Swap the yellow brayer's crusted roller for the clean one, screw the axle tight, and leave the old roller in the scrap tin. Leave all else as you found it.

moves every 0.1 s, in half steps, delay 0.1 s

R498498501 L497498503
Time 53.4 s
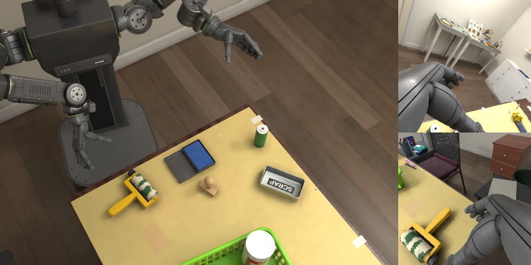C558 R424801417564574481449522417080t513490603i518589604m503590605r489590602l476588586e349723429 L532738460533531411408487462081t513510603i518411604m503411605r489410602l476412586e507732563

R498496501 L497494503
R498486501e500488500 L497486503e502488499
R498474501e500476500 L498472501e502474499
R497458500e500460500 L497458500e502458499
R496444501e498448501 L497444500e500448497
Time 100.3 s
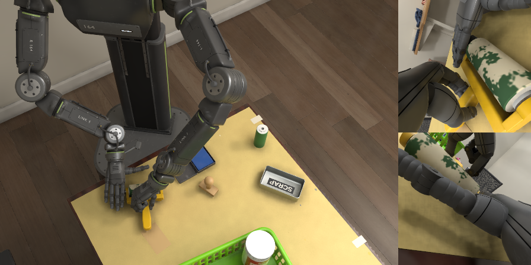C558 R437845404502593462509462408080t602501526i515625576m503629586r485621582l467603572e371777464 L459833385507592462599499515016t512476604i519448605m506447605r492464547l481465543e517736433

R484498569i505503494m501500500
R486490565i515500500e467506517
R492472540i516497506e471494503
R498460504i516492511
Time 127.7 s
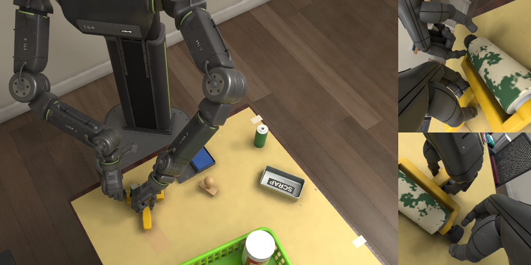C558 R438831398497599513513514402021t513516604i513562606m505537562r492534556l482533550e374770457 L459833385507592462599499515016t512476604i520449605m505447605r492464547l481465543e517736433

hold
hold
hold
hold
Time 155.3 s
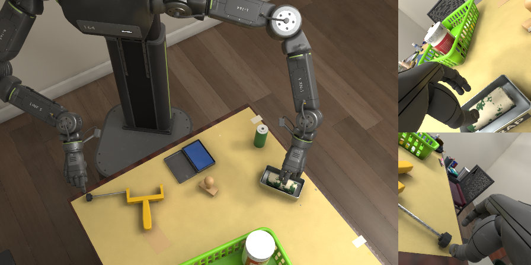C558 R411822400510594467511466406020t512516604i512562605m506536562r492534556l482533550e340769473 L570816408499600494540505592035t513483604i520437605m505433605r492466554l482467549e561731488

Lt500503500l500500501
hold
hold
hold
Le501508507
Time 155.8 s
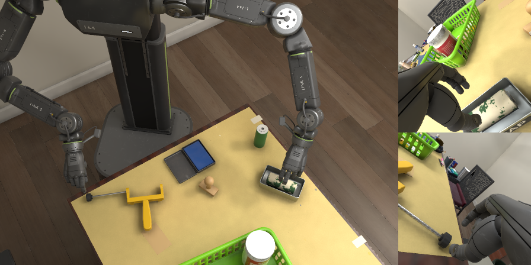C558 R411822400510594467511466406020t512516604i512562605m506536562r492534556l482533550e340769473 L570814408499600495540505592043t513488604i520433605m505433605r492466555l482467550e561728487

Le500516513
L498496504e501530520
Le498540530
Le497550534
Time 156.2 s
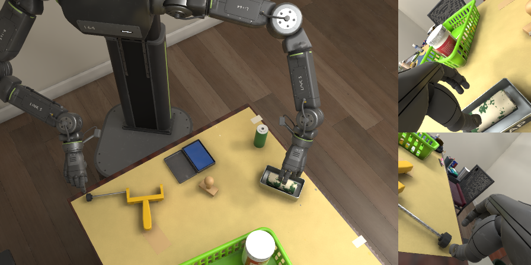C558 R411822400510594467511466406020t512516604i512562605m506536562r492534556l482533550e340769473 L569814408499600495540505591043t513488604i520433605m505433605r492466555l482467550e561730488

Le494558533
Le490568532
Le484572531
L499496508498498501500t500506500i500495500m500494500e486564530
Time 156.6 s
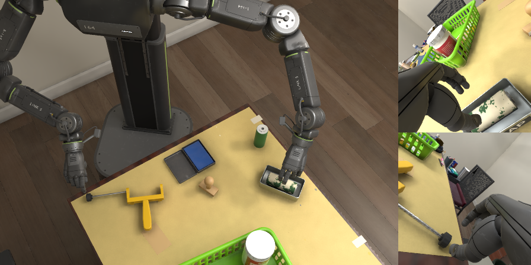C558 R411822400510594467511466406020t512516604i512562605m506536562r492534556l482533550e340769473 L569814408499600495540505591043t513488604i520433605m505433605r492466555l482467550e560738493

L500490516498496504500t500508500i500493500m500492500e490542529
L500482531497490513500
L502472550498484523500m500497500
L504466569495476535500
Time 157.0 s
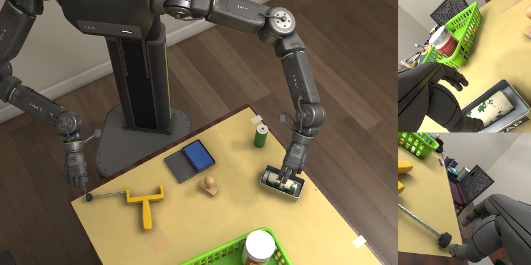C558 R411822400510594467511466406020t512516604i512562605m506536562r492534556l482533550e340769473 L569813410496600494537508593057t512495604i520426605m505426605r492466555l482467550e559746498

L506464583494470546500
L508468589490464554500
L510478588491458562500
L510488585489456566500
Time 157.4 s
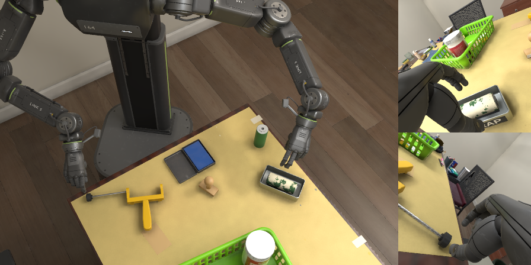C558 R411822400510594467511466406020t512516604i512562605m506536562r492534556l482533550e340769473 L570808422474596488519517597058t513496604i520426605m505425605r492466555l482467550e557749511

L507496582490454567500
L506500580489454569500
L505502579489454569500
L504504577489456569500
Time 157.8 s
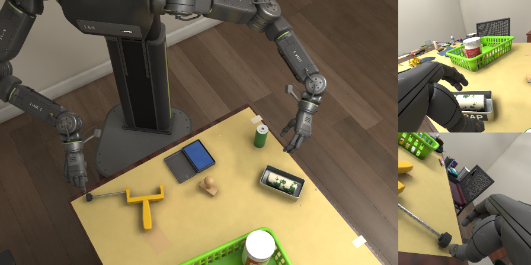C558 R411822400510594467511466406020t512516604i512562605m506536562r492534556l482533550e340769473 L570807433448581474488524596058t513496604i520426605m505425605r492466555l482467550e551756523

L504506577490456567500
L504508577490456567500e443544554
L503510580490456567500
L500516582491458564500
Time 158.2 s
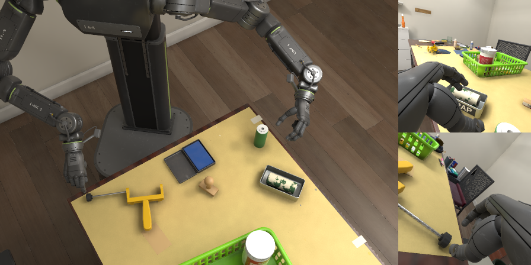C558 R411822400510594467511466406020t512516604i512562605m506536562r492534556l482533550e340769473 L570807444431557455458519589058t513496604i520426605m505425605r492466555l482467550e544762532

L498526589490460560500
L494540585490464552500
L488554577493470542500
L484560557494478531500
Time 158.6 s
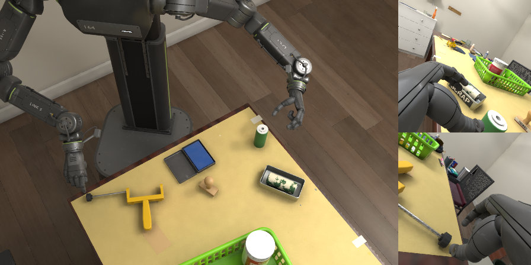C558 R411822400510594467511466406020t512516604i512562605m506536562r492534556l482533550e340769473 L570811456428532438437507577058t513496604i520426605m505425605r492466555l482467550e534768540

L478560533496488521500
L479550515499494511500
L481538502
L486522499
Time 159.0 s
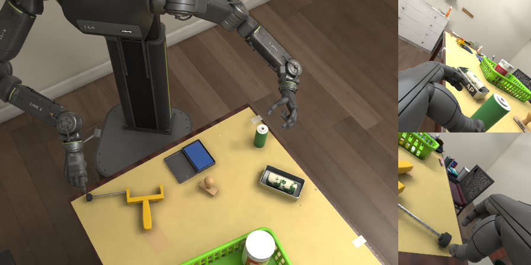C558 R411822400510594467511466406020t512516604i512562605m506536562r492534556l482533550e340769473 L568818461430523432431501572058t513496604i520426605m505425605r492466555l482467550e528773540

L490512498
L494504499500500500500
hold
hold
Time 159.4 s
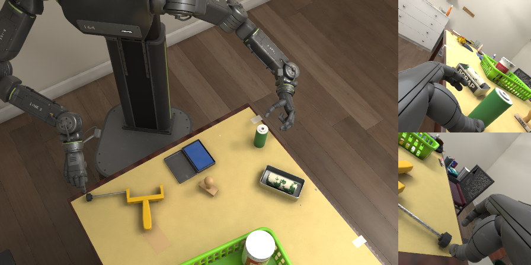C558 R411822400510594467511466406020t512516604i512562605m506536562r492534556l482533550e340769473 L566821461430523432430500572058t513496604i520426605m505425605r492466555l482467550e527774539

hold
hold
L500500500
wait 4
L491500495
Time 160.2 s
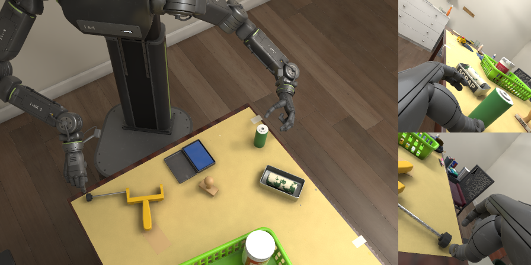C558 R411822400510594467511466406020t512516604i512562605m506536562r492534556l482533550e340769473 L566822460430523432430500572058t513496604i520426605m505425605r492466555l482467550e528774539

L483502485
L466508471
L454512460
L449514454
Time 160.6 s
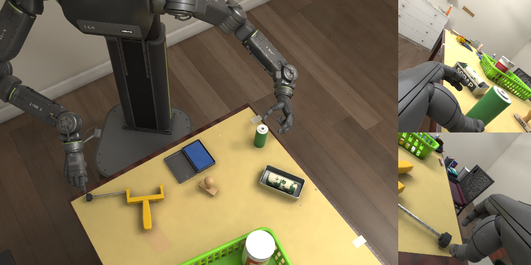C558 R411822400510594467511466406020t512516604i512562605m506536562r492534556l482533550e340769473 L564822458430523432430500572058t513496604i520426605m505425605r492466555l482467550e527775539

L451512455
L461510465
L474506477
L484504487
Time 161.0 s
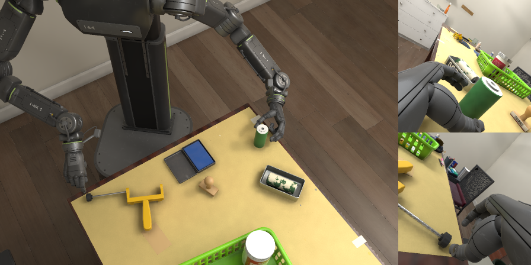C558 R411822400510594467511466406020t512516604i512562605m506536562r492534556l482533550e340769473 L557824451430523432430500572058t513496604i520426605m505425605r492466555l482467550e524777538

hold
hold
L498498501
hold
hold
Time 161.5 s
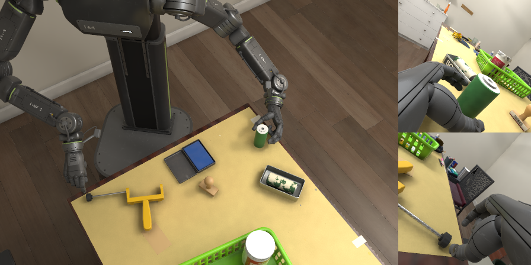C558 R411822400510594467511466406020t512516604i512562605m506536562r492534556l482533550e340769473 L556825450430523432430500572058t513496604i520426605m505425605r492466555l482467550e523778538

Lt500493500i500506500m500506500
Lt500487500i500512500m500511500
Lt500487500i500513500m500512500
Lt500488500i500512500m500512500
Lt500493500i500510500m500511500
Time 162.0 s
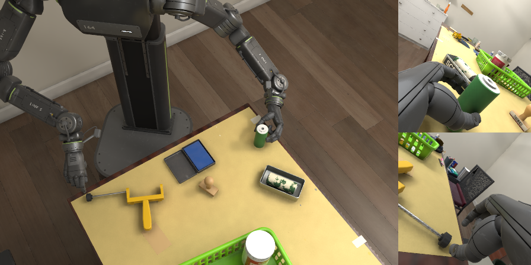C558 R411822400510594467511466406020t512516604i512562605m506536562r492534556l482533550e340769473 L556825450430523432430500572038t513486604i520436605m505435605r492466555l482467550e523778538

Lt501493499i500503499m500502499r500500499l500500499
Lt502482496i499506498m500504497r500500498l500500498
Lt502473492i498509497m499507496l501500498
R500500500 Lt502475493r500500497l501500498
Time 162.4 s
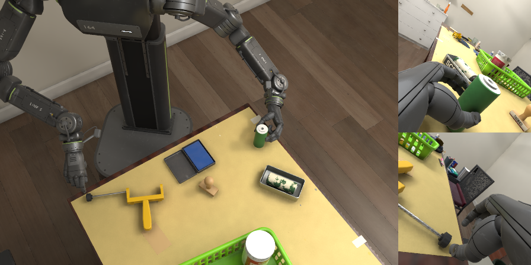C558 R411822400510594467511466406020t512516604i512562605m506536562r492534556l482533550e340769473 L556825450430523432430500572034t513485605i520438605m506438605r492466555l482467549e523778538

R501500494 L498494501t502475493i499515497m499513497l501500498
R502500490 L498488501r500500498
R503498485 L498476501r500500498l500500498
R505498483 L497462503m500512496r500500498l500500498
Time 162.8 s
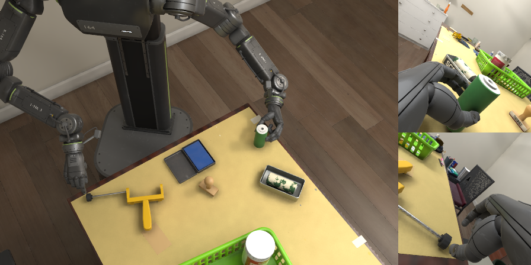C558 R411823399510594467511466406020t512516604i512562605m506536562r492534556l482533550e340769472 L556824450430523432430500572033t512483604i520438605m505438605r492467552l483467547e523778538

R505498483 L498448504
R504498486 L493438501r500500498l500499498
R501498492498498501500 L483430495500500497500
L466430487501500492500
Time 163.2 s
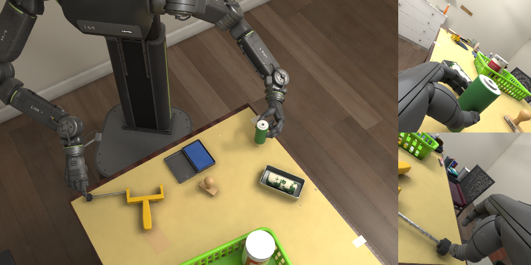C558 R412823396510594467511466406020t512516604i512562605m506536562r492534556l482533550e342769471 L555817450430523432430500572033t512484604i520438605m505438605r492467549l482467545e524774542

L444432476503500482500
L417440465504502471500t503474492r500499499l500499499
L391446452507502458500e493468536
L370456441508504447500
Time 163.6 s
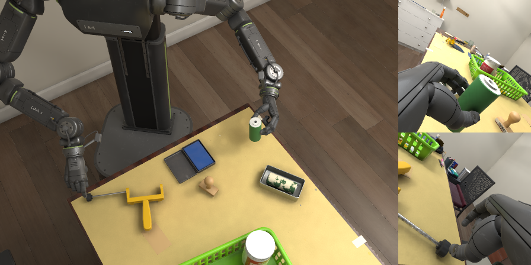C558 R412823396509594467512466407020t512516604i512562605m506536562r492534556l482533550e342769470 L547808446433532433431505572032t512483604i520438605m505438605r492466548l482466544e524769549

L356466434509504436500
L347474429509504428500r500499499
L341480428509504426500e637426414
L338486431511504424500e645446358
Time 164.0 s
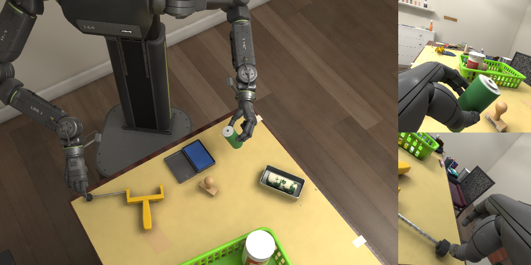C558 R412822396509594467512466407020t512516604i512562605m506536562r492534556l482533550e342769470 L526804435446556437437523574033t512483604i520438605m505438605r492465548l482465543e529762551

L339492435513504425500e616488320
L341496438516504422500
R498500501 L347498439518502421500r499499500
L348500441520504420500
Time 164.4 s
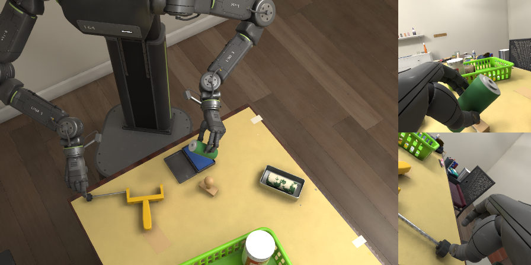C558 R412823396509594467512466407020t512516604i512562605m506536562r492534556l482533550e342769470 L502803423471575441451542576033t512484604i520438605m505438605r492465547l482465543e548759528

L346500437518504421500e368664373
L342504436518506424500e316666405
L343514434516508431500e284646431
L351532438513508440500e291608446
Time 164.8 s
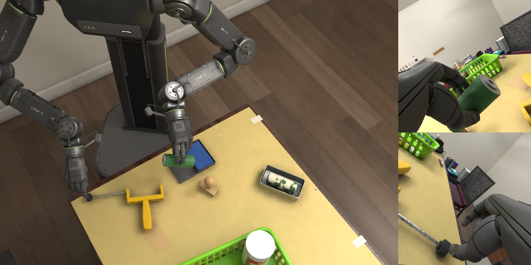C558 R412823396509594467512466407020t512516604i512562605m506536562r492534556l482533550e342769470 L481805414505585448470551581033t512484604i520438605m505438605r491464547l482465543e534781508

L368558445510506453500
L391578455508504465500
L415588466504504476500
L440582477503502485500
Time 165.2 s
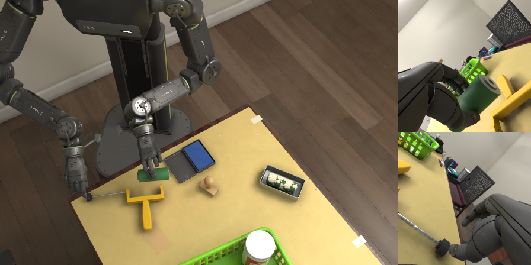C558 R412823396509594467511466407020t512516604i512562605m506536562r492534556l482533550e342769470 L462813405526584453486552584033t512484604i520438605m505439605r491464547l482465543e505795499

L460566486
L477546493
L487526497
hold
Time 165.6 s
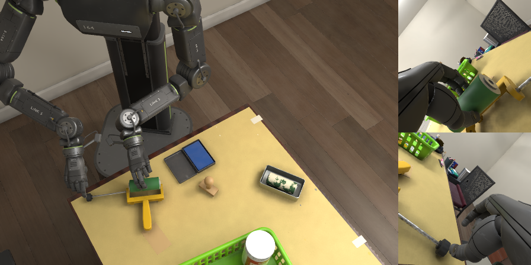C558 R412823396509594467512466407020t512516604i512562605m506536562r492534556l482533550e342769471 L456823403530583453489552585033t513484604i520438605m505439605r491464547l482465543e496797496

hold
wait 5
L503498503
hold
hold
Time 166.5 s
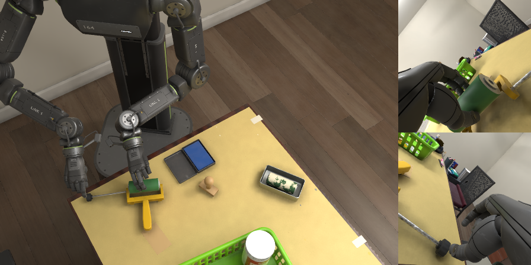C558 R412823396509594467512466407020t512516604i512562605m506536562r492534556l482533550e342769471 L456824402530583453489552585033t513484604i520438605m505439605r491464547l482465543e496797496

L501500502
hold
hold
Lt504474492i498514496
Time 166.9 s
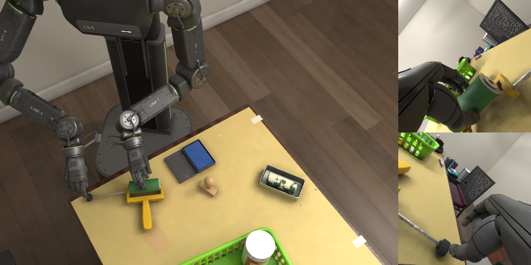C558 R412823396509594467512466407020t512516604i512562605m506536562r492534556l482533550e342769471 L456824402530583453489552585033t513484604i520438605m505439605r491464547l482465543e496797496

hold
L498502501
L498508501
L498518501500498500500
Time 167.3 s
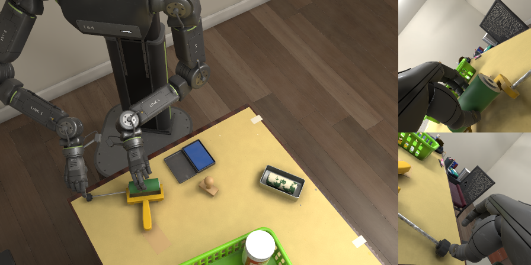C558 R412823396509594467512466407020t512516604i512562605m506536562r492534556l482533550e342769471 L456824402530583453489552585032t514484605i520438605m505439605r491464547l482465543e496797496

L498526501
L500532503
L500530503
L500526503t501474492i498514497
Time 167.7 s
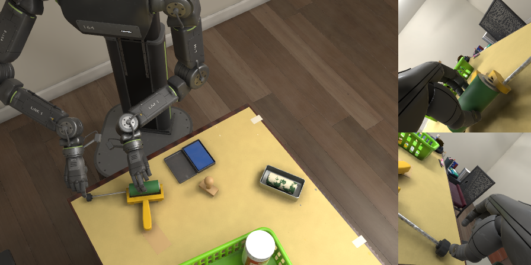C558 R412823396509594467512466407020t512516604i512562605m506536562r492534556l482533550e342769471 L456829402530583454488552585032t514484605i520438605m505439605r491464547l482465543e495797496

L500518503
hold
hold
L501500502
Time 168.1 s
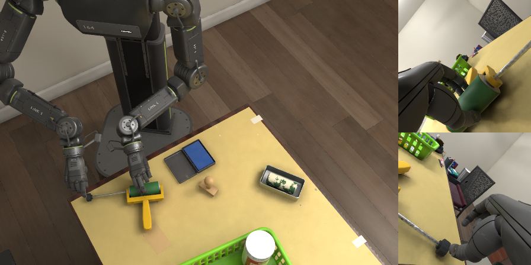C558 R412823396509594467512466407020t512516604i512562605m506536562r492534556l482533550e342769471 L455831403530583453488552585032t514484605i519438605m505439605r491464547l482465543e494797496

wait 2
L501500502500504500500
L501502502500506500500t500474492m500511497
L501502502500508500500
L501504502500508500500
hold
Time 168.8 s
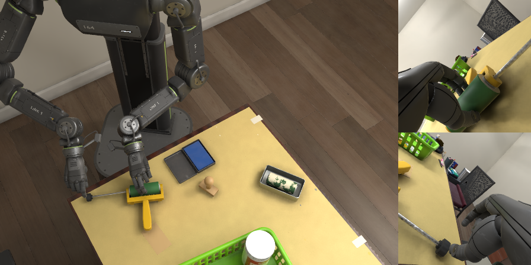C558 R412823396509594467512466407020t512516604i512562605m506536562r492534556l482533550e342769470 L456831403529583453490552585033t513483604i519438605m505439605r491464547l482465543e495797496

hold
hold
hold
hold
L501502502500498500500
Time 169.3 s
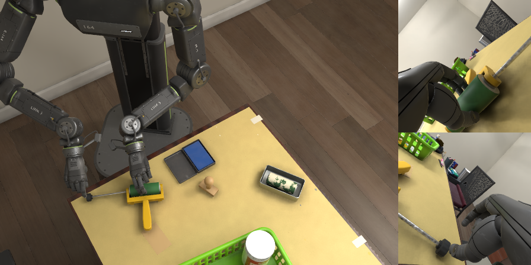C558 R412823396509594467512466407020t512516604i512562605m506536562r492534556l482533550e342769470 L456832403528583452492552585033t512483604i519438605m505438605r491464547l482465543e496797496

L501504502500496500500
L501504502500494500500
hold
hold
hold
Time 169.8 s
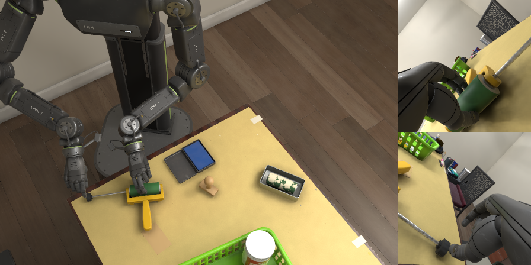C558 R412823396509594467512466407020t512516604i512562605m506536562r492534556l482533550e342769470 L456832403529583452490552585033t511483604i519438605m505438605r491464547l482465543e495797496

hold
Lt501487497i500508498m500507498
Lt501500500i500501500m500501500
Lt500501500i500499500m500499500
Lt500502500i499499500m500499500
Lt500502500i500498500m500498500
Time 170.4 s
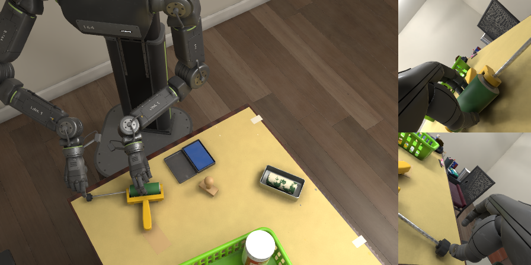C558 R412823396509594467512466407020t512516604i512562605m506536562r492534556l482533550e342769470 L456832403529583453490552585036t511485604i519436605m505436606r491464547l482465543e495797496

Lt500503500i500498500m500498500
Lt500505500i500495500m500496500r500500501l500500501
Lt501504500i501495500r500502505l500501504
Lr500501504
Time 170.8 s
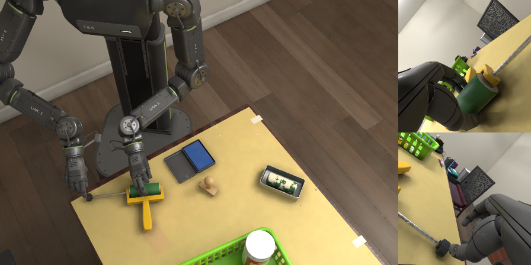C558 R412823396509594467512466407020t512516604i512562605m506536562r492534556l482533550e342769470 L456832403529583453490552585041t511487604i519433605m505433606r491464547l482465543e495797496

Li501500500m500501500l500501502
L498498501t502503501i500503500r500500502l500500501
L497494505i500503500l501500501
L493484511
